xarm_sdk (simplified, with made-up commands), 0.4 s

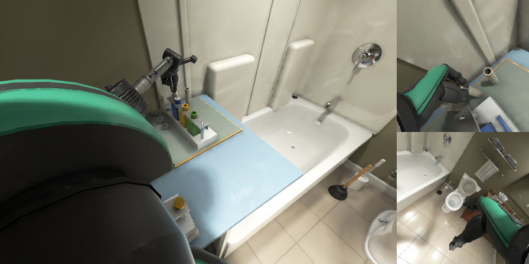R 423 -420 512, 0 0 -100, 100 0 0, 96, tips 15 -12 123, 21 106 124, 4 106 125, -13 107 122, -28 104 102. L 466 747 140, 0 0 -100, -27 -96 0, 0, tips 15 -38 124, 24 -53 125, 7 -53 125, -10 -40 64, -21 -40 57. Base. Head 50 42. Camera 68 64 558, 46 57 -69, 76 -65 -2
right.set_servo_cartesian([423.2, -420.1, 511.9, -179.9, 0.0, 90.0])
right.set_gripper_position(850)
right.move_thumb(14.9, -12.0, 123.1)
right.move_index(21.1, 105.6, 124.2)
right.move_middle(3.9, 106.3, 125.3)
right.move_ring(-12.6, 106.7, 121.6)
right.move_little(-28.2, 104.4, 102.2)
left.set_servo_cartesian([465.6, 746.8, 140.2, 179.9, 0.0, -15.7])
left.set_gripper_position(0)
left.move_thumb(15.3, -38.0, 124.2)
left.move_index(23.7, -53.0, 125.2)
left.move_middle(6.7, -53.1, 125.4)
left.move_ring(-10.1, -40.4, 63.7)
left.move_little(-21.2, -39.8, 57.5)
base.move(0.0, 0.0, 0.0)
head.move(49.6, 42.1)

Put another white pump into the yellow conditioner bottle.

left.set_servo_cartesian([465.6, 746.7, 143.7, 179.9, 0.0, -15.7])
left.move_thumb(15.3, -43.1, 123.5)
left.move_index(23.1, -50.0, 124.5)
left.move_middle(6.6, -49.5, 124.6)
left.move_ring(-10.0, -41.2, 60.3)
left.move_little(-20.8, -39.5, 55.5)
head.move(49.5, 42.0)
